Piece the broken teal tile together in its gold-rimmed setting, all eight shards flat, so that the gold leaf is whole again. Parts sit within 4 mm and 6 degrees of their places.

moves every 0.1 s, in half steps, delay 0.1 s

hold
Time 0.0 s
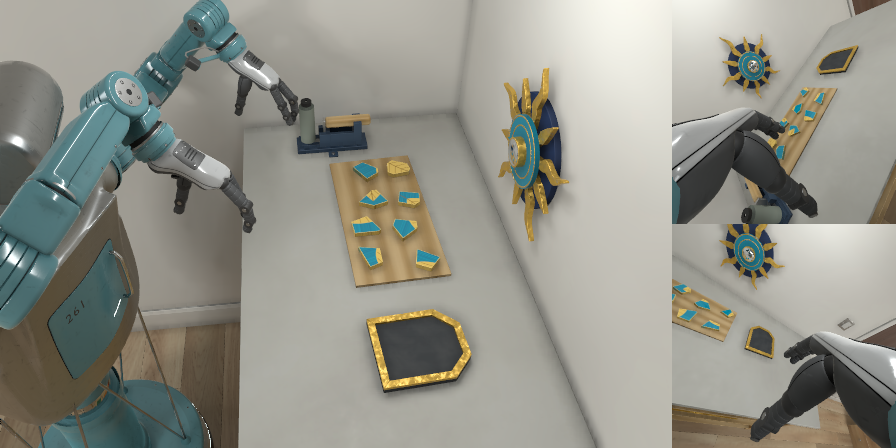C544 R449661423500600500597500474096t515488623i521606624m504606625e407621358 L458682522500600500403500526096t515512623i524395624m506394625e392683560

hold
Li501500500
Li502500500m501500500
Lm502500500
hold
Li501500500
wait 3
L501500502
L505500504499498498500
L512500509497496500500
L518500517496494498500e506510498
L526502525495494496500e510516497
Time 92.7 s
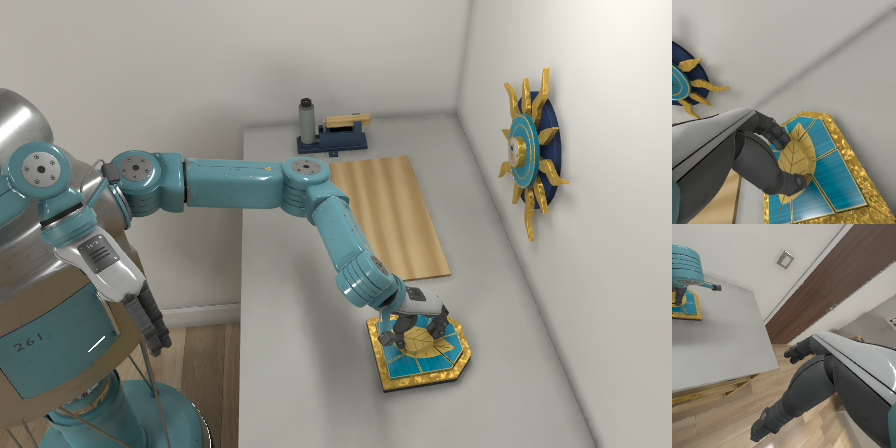C544 R431661374500600500571500430096t515488623i521606624m504606625e362622339 L532730414500600500409500458053t515487625i524418626m506420625e480689471

L500486500
L500482500
L500484500
L500488500
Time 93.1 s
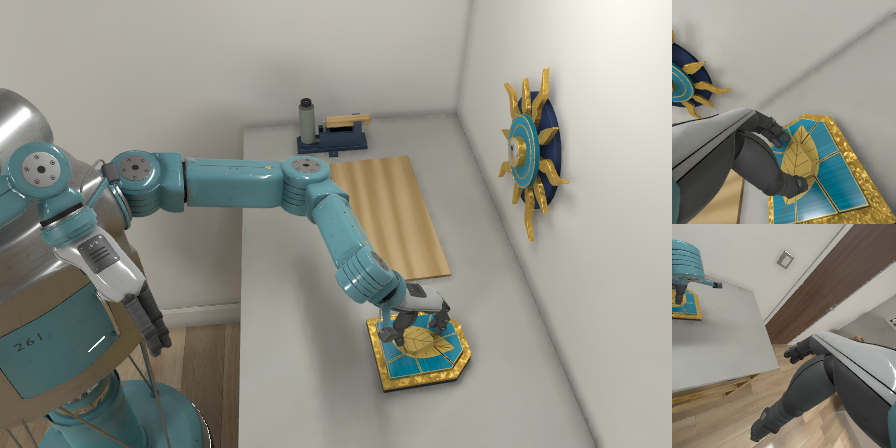C544 R431661374500600500571500430096t515488623i521606624m504606625e362622339 L532726414500600500409500458058t515489625i524416626m506417625e481687470

hold
L500496500
hold
hold
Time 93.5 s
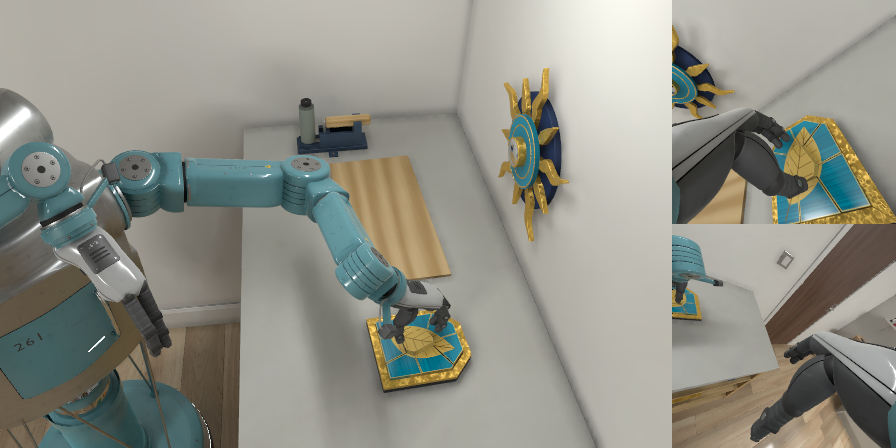C544 R431661374500600500571500430096t515488623i521606624m504606625e362622339 L532725414500600500409500458058t515489625i524416626m506417625e481687470

hold
L511502502502500496500
L524502502504502492500
L534504502504502489500
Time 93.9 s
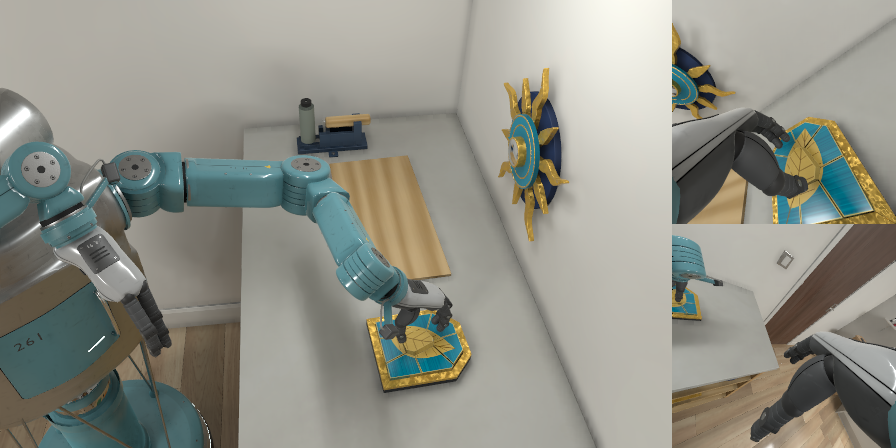C544 R431661374500600500571500430096t515488623i521606624m504606625e362622339 L534725414502600501409502458058t515490625i524416626m506417625e481687470

L537504503505502486500
L530506503506502488500
L520508503504502492500
L510510500
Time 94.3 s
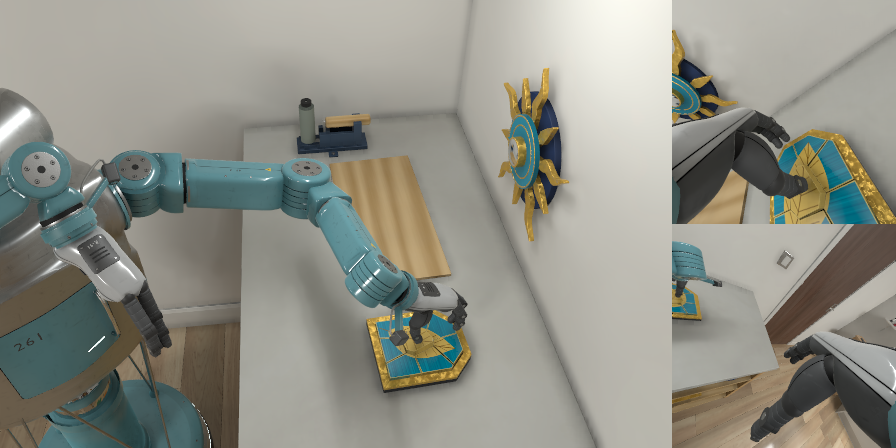C544 R431661374500600500571500430096t515488623i521606624m504606625e362622339 L541726415510599505409511460058t515490625i524416626m506417625e481688468

L503510500
L502510499
L502508499
L502508499
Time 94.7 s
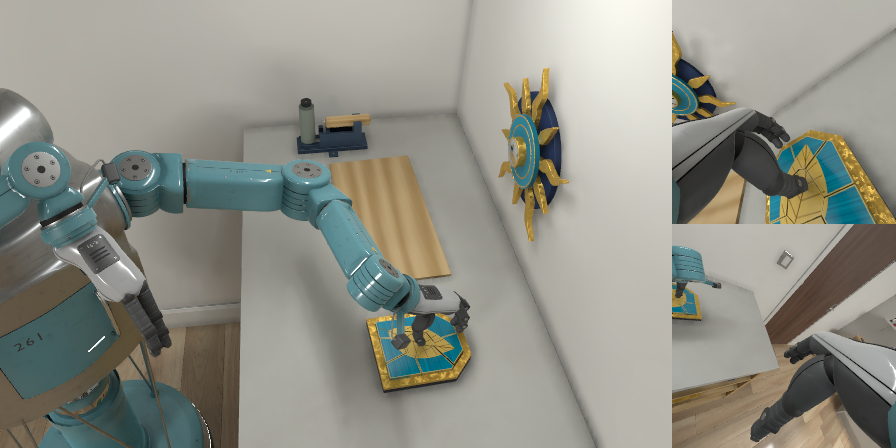C544 R431661374500600500571500430096t515488623i521606624m504606625e362622339 L542728415511599505409512460058t515490625i524416626m506417625e481689468

L500508500
L499508498
L500508497
hold
